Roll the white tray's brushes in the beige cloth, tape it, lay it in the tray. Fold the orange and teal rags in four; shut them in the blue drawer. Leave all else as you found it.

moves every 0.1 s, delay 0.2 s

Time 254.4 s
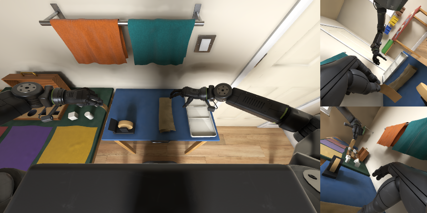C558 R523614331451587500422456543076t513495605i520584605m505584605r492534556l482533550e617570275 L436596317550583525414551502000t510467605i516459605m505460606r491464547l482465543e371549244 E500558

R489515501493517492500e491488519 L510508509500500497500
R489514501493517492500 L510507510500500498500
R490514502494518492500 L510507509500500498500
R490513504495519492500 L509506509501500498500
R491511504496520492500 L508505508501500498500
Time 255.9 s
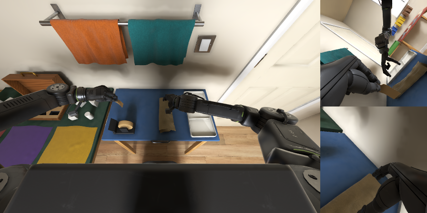C558 R511631335486599503476494597076t513495605i520584605m505584605r492534556l482533550e595587290 L447604329557578525419559501000t510467605i516459605m505460606r491464547l482465543e374557259 E500558

R487513500497518493500e463459546 L510509511500500497500
R490517501497518492500e458438554 L512511514500500497500
R495525503498517493500e457448543 L516517520500500495500
R498531503498515495500e460471526 L521523526500500493500
R499533501499510497500e469490513 L522526526500500492500e524543523
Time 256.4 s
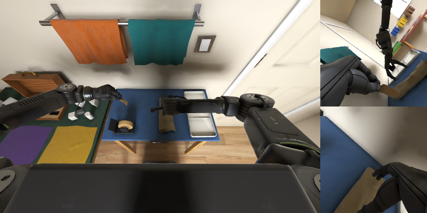C558 R506638336498600500505500600076t513495605i520584605m505584605r492534556l482533550e579573307 L452609335561575525422563501000t510467605i516459605m505460606r491464547l482465543e377564265 E500558

R500530500e477498507 L520524524500499493500e525543519
R501523498500502500500e484499504 L515519517501499495500e521534512
R501516498e489499503 L510513511501499497500e516524508
R500508498 L505507505
hold
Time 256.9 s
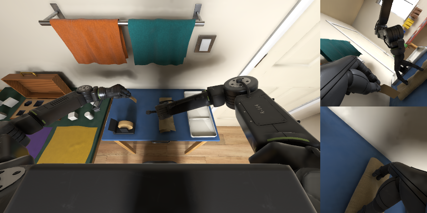C558 R505650336500600500515500599076t513495605i520584605m505584605r492534556l482533550e569570310 L459618344568569525428570501000t510467605i516459605m505460606r491464547l482465543e386579272 E500558

hold
L501499499500500500500
hold
Rt500499500
Ri500499500
R501500499500497500500
R501500499500493500500
R501501499500488500500t501500499
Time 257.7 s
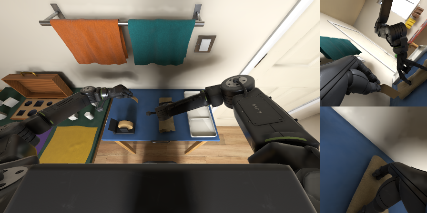C558 R505651336500600500515500599076t512495605i520584605m505584605r492534556l482533550e568570311 L460619345568568525429570501000t510467605i516459605m505460606r491464547l482465543e387581272 E500558

R501501499500485500500
R501500499500482500500
R502500500500480500500e511491500
R501500500500478500500t499500500
R501500500500478501500e509488501
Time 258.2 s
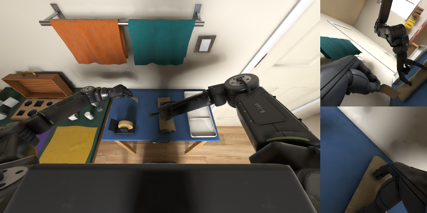C558 R505651336500600499495501600076t513495604i520584605m505584605r492534556l482533550e572568311 L460619345568568525429570501000t510467605i516459605m505460606r491464547l482465543e387581273 E500558

R501500500500479501500
R501500500500479501500t499501501m501500501
R501500500500479500500e510495498
R501500500500479500500e513498496
R501500500500479500500
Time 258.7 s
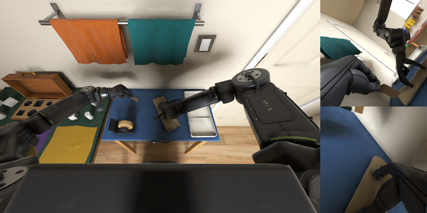C558 R505651337500600500464500593076t513494604i520584605m505584605r492534556l482533550e576563310 L460619345568568525429570501000t510467605i516459605m505460606r491464547l482465543e387581272 E500558

R502501500500479500500
R502501500500478500500
R501500500500479500500m500501499
R501500500500481501500e503494500
R501501501500484501500t499501500
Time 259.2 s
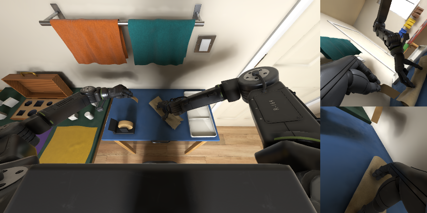C558 R505651337501600500436500577076t513495605i520583605m506583606r492534556l482533550e579560310 L460619345568568525429570501000t510467605i516459605m505460606r491464547l482465543e387581273 E500558

R501500500500488501500
R501500500500492500500
Rt498501500
R501500500500498500500
hold
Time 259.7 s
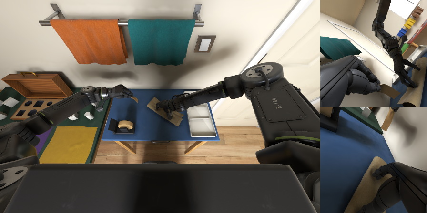C558 R506651337500600500422500563076t513495605i520583605m506584605r492534556l482533550e579558310 L460619345568568525429570501000t510467605i516459605m505460606r491464547l482465543e387581272 E500558

hold
hold
R500500499500498500500
R500500499500494500500
R501500500500490500500
R501500500500487500500
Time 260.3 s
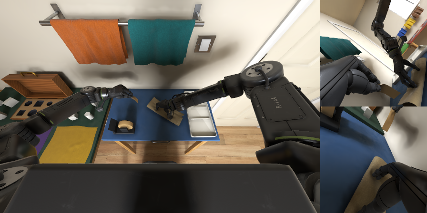C558 R506651338500600499421500561076t512495604i520583605m506584605r492534556l482533550e578557311 L460619345568568525429570501000t510467605i516459605m505460606r491464547l482465543e387581272 E500558

R501500500500485500500
R501500500500483500500i500501500
R501501501500483500500t500501500
R501500501500482500500m500499500
R501500500500482500500m500499501
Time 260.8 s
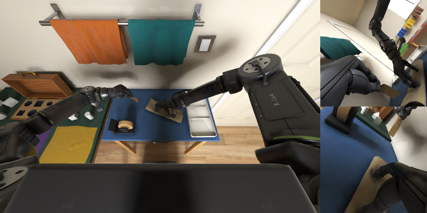C558 R506651338500600500409500541076t512495604i520584605m506584605r492534556l482533550e573551313 L460619345568568525429570501000t510467605i516459605m505460606r491464547l482465543e387581272 E500558

R501500500500482500500i500499500
R501500500500482501500e487497503 Le501501501
R502501500500482500500
R503501500500482500500e494504501 Le501501501
R503500500500483500500t499500500
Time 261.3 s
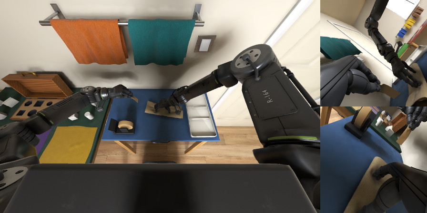C558 R506651339500600500402500518075t513495604i520583605m505583606r492534556l482533550e567548314 L460619345568568525429570501000t510467605i516459605m505460606r491464547l482465543e387581272 E500558

R502501500500483500500
R502500500500483500500e497508500
R502500500500482500500
R503501500500482500500m500500499e500512499
R503501500500482500500
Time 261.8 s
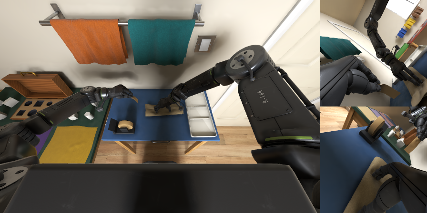C558 R506651339500600500400500492075t512495604i520583605m505583606r492534556l482533550e565550315 L460619345568568525429570501000t510467605i516459605m505460606r491464547l482465543e387581272 E500558

R504501500500482500500e500515499
R504500501500482500500t500499500e501515498
R504500501500482500500e500515498
R504500501500482500500e498515498
R505500500500483501500e497516499
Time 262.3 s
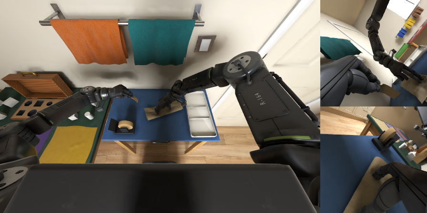C558 R507651339500600499406500465076t513495604i520584605m505583605r492534556l482533550e565555314 L460619345568568525429570501000t510467605i516459605m505460606r491464547l482465543e387581272 E500558

R506500500500483501500i501500500m500500501e498516498
R507501500500483501500e497516498
R508500500501482500500t499500500e496516499
R508500500500482500500e495516498
R509500500500482500500e496516497
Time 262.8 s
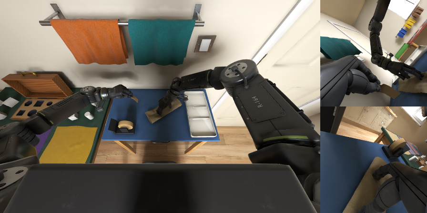C558 R509651340500600499419499442076t513495605i520584605m505584605r492534556l482533550e564560314 L460619345568568525429570501000t510467605i516459605m505460606r491464547l482465543e387581272 E500558

R509501500500482500500e494515497
R509501500500482500500
R509501500500482500500i500500501
R509501500500483500500t500499500
R509501499500482500500
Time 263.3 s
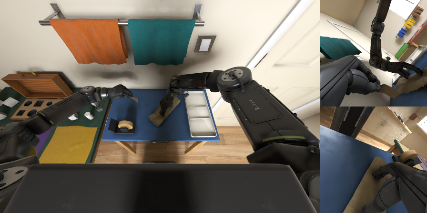C558 R513651340500600499439500421076t512495605i520584605m505584605r492534556l482533550e562565313 L460619345568568525429570501000t510467605i516459605m505460606r491464547l482465543e387581272 E500558

R509501499500482500500t500501500i499501500
R509501499500482500500t500508501i499498500m500496500r500500499l500500499
R510501499500482500500t501516502i499494501m500492500r500500497l500500498
R510501499500482501500t501519501i500492501m500491500
R510501499500482501500t501515501l500500498
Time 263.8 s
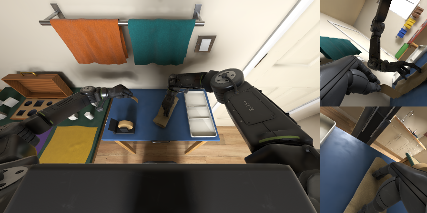C558 R517651340500600499462499407069t512500605i519581607m505582605r492534555l482533549e558566313 L460619345568568525429570501000t510467605i516459605m505460606r491464547l482465543e387581272 E500558

R510502499500483500500t501507500i501500499m500498500r500500498l501500498e484499501
R509502498500484500500t501501499i501503498r500500498e482494502
R508502498500486500500t501498499i501506498m501502500r500500498l500500498e482493502
R506502499500490500500t501496499r500500498l500500498e487496500
R505501499500494500500t501498500i500501499m501500500r500501498l500501499e490499501
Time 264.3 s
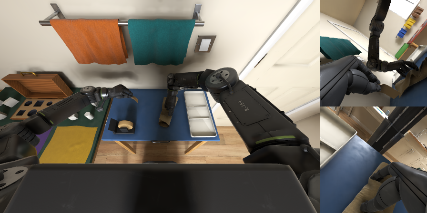C558 R521651340500600500486500401056t511507605i520577607m505576605r492534551l483533546e553564314 L460619345568568525429570501000t510467605i516459605m505460606r491464547l482465543e387581273 E500558

R504501499500497501500t502498500m500499500r500501499
Rr500501501l500500501
Rt502498500r500500502l500499502
R500501499499500500500r500500502
Ri500501500r500500502l500500502
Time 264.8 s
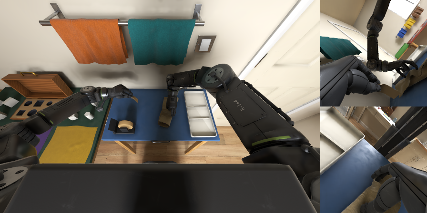C558 R522651340500600500492500400059t511506605i520577606m505577605r492535550l482534546e551562314 L460619345568568525429570501000t510467605i516459605m505460606r491464547l482465543e387581272 E500558

Rt501498500
Rr500500502
Rl500500501
hold
hold
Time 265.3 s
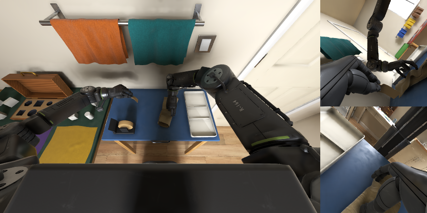C558 R522651341500600500492500400060t512505605i520578606m505577605r492534554l482534548e551563314 L460619345568568525429570501000t510467605i516459605m505460606r491464547l482465543e387581272 E500558

hold
hold
Rm500501500
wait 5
R501493498500501500500t501500500i500499500m500499500l501499501
R501484498500503500500t501506500i500496500m500496500l501500500e511489502
R501476498500507501500t501513499i500493500m500493499r500500498l500500498e519484503
R502472498500512501500t501516499i500492500m500491499l500500498e526484502
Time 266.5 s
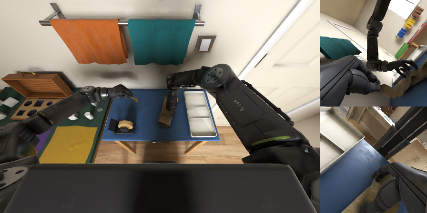C558 R522649340501600500491500400058t512506605i520577606m505576605r492534554l482533549e552561314 L460619345568568525429570501000t510467605i516459605m505460606r491464547l482465543e387581272 E500558

R504474497500516501500t500493499i500501499m500502500r500500501l500500501
R505479497500518500500r500499503l500499502
R505486497500517500500
R504492498t500494500l500500501
hold
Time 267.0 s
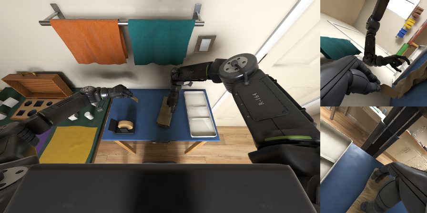C558 R523640340500600500470500405057t512505604i520575605m505575605r492534555l482532549e563553315 L460619345568568525429570501000t510467605i516459605m505460606r491464547l482465543e387581272 E500558

hold
hold
R502498499500503500500
R503497498500507501500
R504495498500513501500
R505494498500516502500
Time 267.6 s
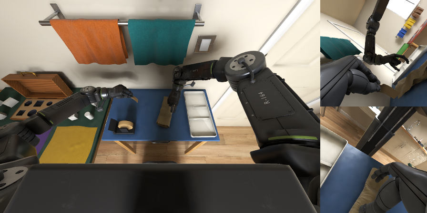C558 R524639340500600500464500407060t513503604i520576605m505576605r492533555l482533550e566552314 L460619345568568525429570501000t510467605i516459605m505460606r491464547l482465543e387581272 E500558

R506493498499519502500
R507492498499521502500
R506492497499522502500e530500491
R506492497499522503500e534504488
R506494497499522503500e533506487
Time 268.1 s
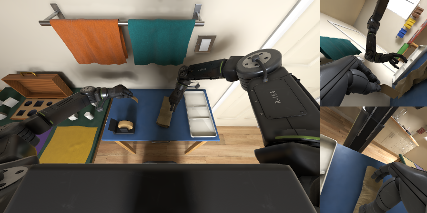C558 R526636339498600499441498419060t513503604i520576605m505576605r492533555l482533550e576550312 L460619345568568525429570501000t510467605i516459605m505460606r491464547l482465543e387581272 E500558

R507494498499523504500e529502488
R506495497499523504500e527502488
R505495497499522504500e525501488
R505497497499522504500e523501488
R505497497499522504500
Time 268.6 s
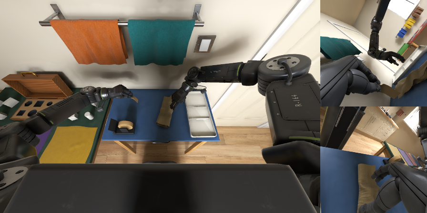C558 R528634338493600500418494443060t513503604i520576605m505576605r492533555l482533550e589551306 L460619345568568525429570501000t510467605i516459605m505460606r491464547l482465543e387581272 E500558

R506498497499522504500
R505499496499522504500
R505499496498522505500
R504500496498522505500
R504500496498521506500
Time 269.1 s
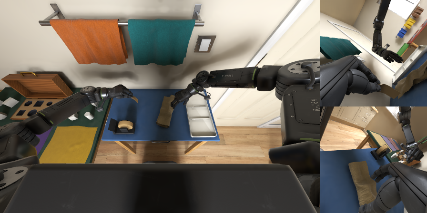C558 R529633338488599501404488473060t513503604i520576605m505576605r492533555l482533550e598550301 L460619345568568525429570501000t510467605i516459605m505460606r491464547l482465543e387581272 E500558

R504500496499521506500
R504499495499521506500
R504500495499521506500
R504500495499519506500
R503500496499516505500
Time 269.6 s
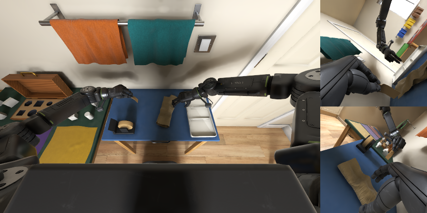C558 R531633336480598504402480506060t513503604i520576605m505576605r492533555l482533550e606551294 L460619345568568525429570501000t510467605i516459605m505460606r491464547l482465543e387581272 E500558

R502499497499512504500
R501499498499508503500
hold
hold
hold
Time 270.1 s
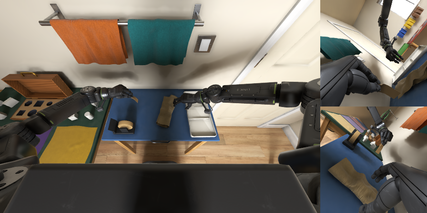C558 R531633335475597507407474525060t513503604i520576605m505576605r492533555l482533550e610553290 L460619345568568525429570501000t510467605i516459605m505460606r491464547l482465543e387581272 E500558

R500500499501501500500t500503500i500496500m500497500 L505500500500501500500
R499500499501501501500t500505500i500494500m500495500 L510501501
R499501500501502501500t500505500i500494500m500495500 L516503502500502500500e512513507
R499502501501502502500t500505500i500494500m500495500 L521505503500503500500e516517508
R499502502501502503500t500505500i500495500m500495500 L525506504500504500500e519520510
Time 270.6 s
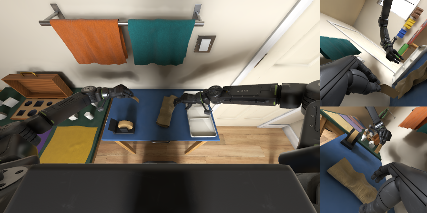C558 R531633336474596508408473527051t513507604i520570605m505571605r492533555l482533550e610554289 L462620346569569524429570502000t510467605i516459605m505460606r491464547l482465543e388582274 E500558

R498503501501502503500i500495500m500495500 L528507504500504500500e521520512
R498502502501502503500t500504500i500495500m500495500 L529507503500504500500e522519512
R498502502501502503500t500504500i500495500m500495500 L529507503500504500500t505474489e524519511
R497502502501502503500t500504500i500496500m500495500 L529507502501504500500e524518510
R497503502501501503500t500504500i500496500m500495500 L529507501501504500500
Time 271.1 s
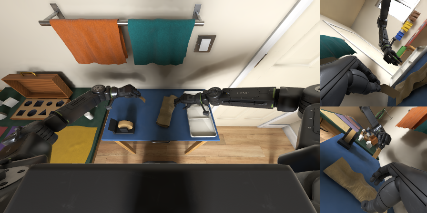C558 R530634337471595510409469529039t513512604i520563605m505565605r492533555l482533550e611557288 L473622347570569520429570506000t510467605i516459605m505460606r491464547l482465543e397591278 E500558

R496503502501501503500t500504500i500496500m500495500 L529507500500504500500
R496503503501500503500t500504500i500496500m500495500 L529508499500504500500
R496503503501500503500t500504500i500496500m500495500 L529508499500504500500
R496504502501500503500t500504500i500496500m500495500 L529508498500504500500
R495503503501500503500t500505500i500496500m500495500 L529508498500504501500
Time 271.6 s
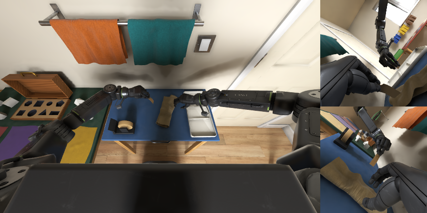C558 R529636338467594511411465530027t513518605i520557605m505557605r492533555l482533550e610562287 L485626348571568516430571511000t510467605i516459605m505460606r491464547l482465543e406596282 E500558

R494503503502500503500t500505500i500496500m500495500 L529508497500504501500
R494504503501500503500t500505500i500496500m500495500 L528508496501504500500
R494504503501500503500t500505500i500496500m500495500 L527509495501503500500
R494503504501500503500t500505500i500495500m500495500 L525508495500503500500e518503508
R494502503t500505500i500495500m500495500 L521507496e515502508
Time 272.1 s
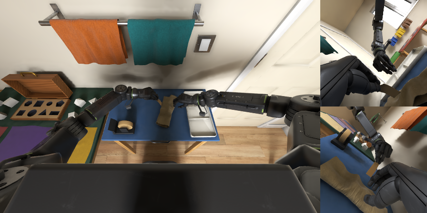C558 R526638340462592512413460529012t513525605i520551605m505549605r492533555l482533550e609567287 L499630347572568511431570516000t510467605i516459605m505460606r491464547l482465543e415599286 E500558

R496502502501501502500t500505500i500495500m500495500 L515504497500502500500
R497501501t500505500i500495500m500496500 L510503497
Rt500505500i500495500
Rt499505500
Rt500502499i500498499m500498499
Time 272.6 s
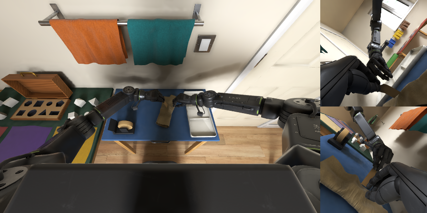C558 R524639341460591513414458530000t513532605i520544606m505543606r492533555l482533550e608570287 L506633345572569509431570517000t510467605i516459605m505460606r491464547l482465543e420600288 E500558

Rt500508497i499495498m500496498r500500499
Rt501512496i498494498m499494497r500500498l500500498
Rt501507498i499498499m500497499r500500497l501500498
Rt501505499i499500500m500499499
Rt501504499i500500499r500500498l500500498
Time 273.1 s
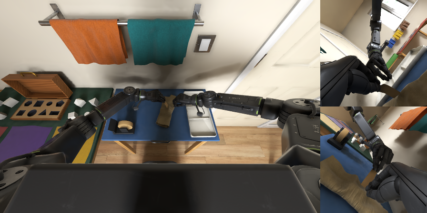C558 R524639341460591514414458530000t512535604i519540605m505541605r492533554l482533549e608570287 L506633345572569509431570517000t510467605i516459605m505460606r491464547l482465543e420600288 E500558

R499499499m500499499r500501498 L498499499
Rr499501499l500501499
hold
hold
Rl500500501
hold
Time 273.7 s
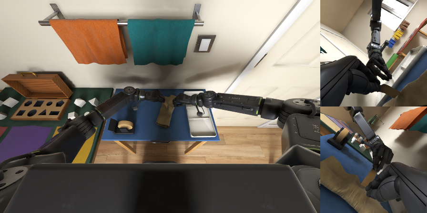C558 R524639341460591514414458529000t512534605i519540605m506541605r491534552l482534547e608570287 L505633345572569509431570517000t510467605i516459605m505460606r491464547l482465543e419600288 E500558

hold
Rt500504498i500501500
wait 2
Rt501505498m500498499l501500500 L499501499
Rl501500499 L497502499
L496504499500500499500
Rr500500499l500500499 L494505499
L494506499499500498500
L493507499499500497500
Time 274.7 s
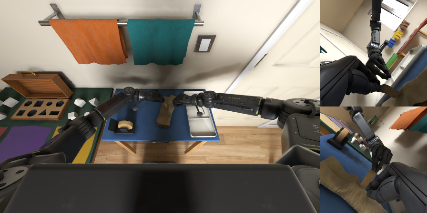C558 R524639341460591514414458530000t512534604i519540605m506541605r491534551l482534546e608570287 L504634345573568509431571517000t510467605i516459605m505460606r491464547l482465543e420600288 E500558

L494507499499500496500
L494507500499500496500
Rt500505499 L494506501500500496500
L493506501500500496500
L492506501
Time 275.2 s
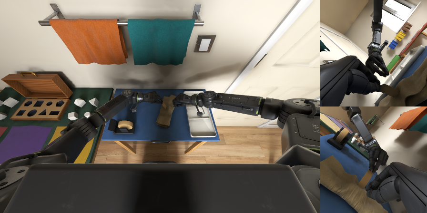C558 R524639341460591514414458530000t512534604i519540605m506541605r491534551l482534546e608570287 L502637346576564508435574516000t510467605i516459605m505460606r491464547l482465543e422602287 E500558

L492507502
Ri501501500 L492507502499500499500
L493507501
L494508501
L494508501
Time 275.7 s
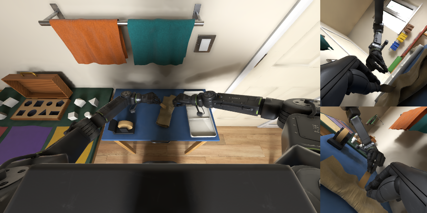C558 R524639341460591514414458530000t512534604i520540605m506541605r491534551l482534546e608570287 L499640347578562508437576515000t510467606i516459605m505460606r491464547l482465543e424603287 E500558

L495509501501500501500
L495508500501500502500
L497508500
L497506500501500503500
L498505500
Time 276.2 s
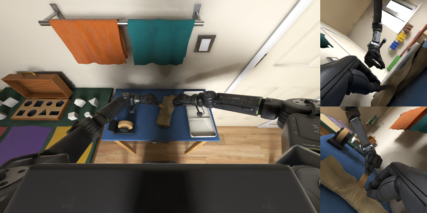C558 R524639341460591514414458530000t512534604i520540605m506541605r491534551l482534546e608570287 L497645348577563508436575516000t510467606i516459605m505460606r491464547l482465543e426603288 E500558

hold
L499501499
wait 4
Rt500504498
hold
R499499499500499500500
R496499500
R493500502500498499500
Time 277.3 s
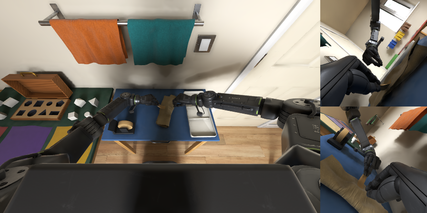C558 R524639341460591514414458529000t512534604i520540605m506541605r491534551l482534546e608570287 L496646348576565509435574516000t510467606i516459605m505460606r491464547l482465543e426603288 E500558

R488502503500497498500
R485503504500496497500i500501500
R482504505499496497500
R481505505499496497500
R481507505499496497500
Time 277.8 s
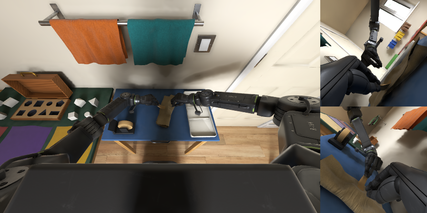C558 R520639343461591512412460526000t512534604i520540605m506541605r491534551l482534546e603570292 L496646348576565509435574516000t510467606i516459605m505460606r491464547l482465543e426603288 E500558

R481508504500497497500
R482510503500498497500i500501500 L500500499
R484512502500499497500
R487515502 L500501499
R489517501499500498500
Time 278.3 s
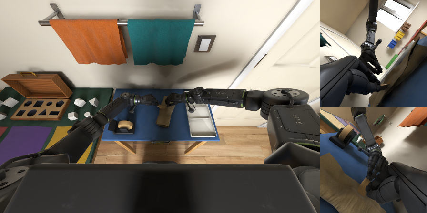C558 R512643345465593509410464522000t512534604i519539605m506541605r491534551l482534546e596571298 L496646348576565509435574516000t510467606i516459605m505460606r491464547l482465543e426603288 E500558

R493516500 L500501498
R496513499 L500501498
R499510498
R500507499t501505499i500499500m499496500 L500500499
Rt501512496i499496498m499493497
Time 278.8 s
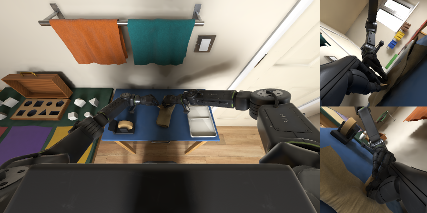C558 R509650346467594508409466522000t512533604i519539605m506541605r491534551l482534546e591575299 L496647348576565509435574516000t510467606i516459605m505460606r491464547l482465543e427603288 E500558

Rt502518493i498493497m499491496r500501499l500500499
Rt502518493m499491495r500501498l500501498
Rt502517493
Rr500501498l501501498
Rr500501498l500501498
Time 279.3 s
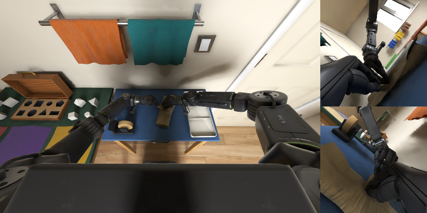C558 R509652346467594508409466522000t512538603i520540605m504539605r491535550l482534545e591576299 L496647348576565509435574516000t510467606i516459605m505460606r491464547l482465543e427603288 E500558

hold
hold
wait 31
R499500499 L500500499
R499501499 L500501498
R500502499 L501502498
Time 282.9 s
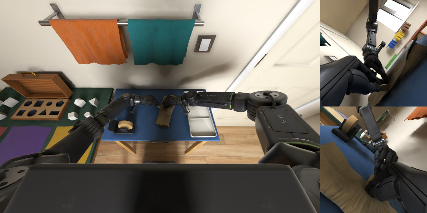C558 R509652346467594508409466522000t512540603i520541605m503537604r491536547l481535543e591576299 L496647348576565509435574516000t510467606i516459605m505460606r491464547l482465543e427603288 E500558

R500503499 L501502498
R500504499 L502502499
R500504499 L501503499
R500504499 L501503499
R500504499
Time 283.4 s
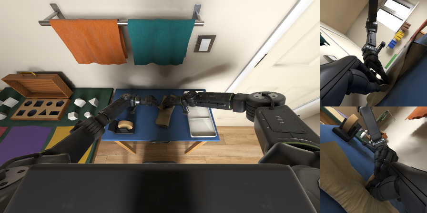C558 R509653346467594508409466522000t512540603i521541605m503537604r491536547l481535543e590577299 L497648348576565509435574516000t510467606i516459605m505460606r491464547l482465543e428603288 E500558

L501501499
hold
hold
R501502499 L500500499
hold
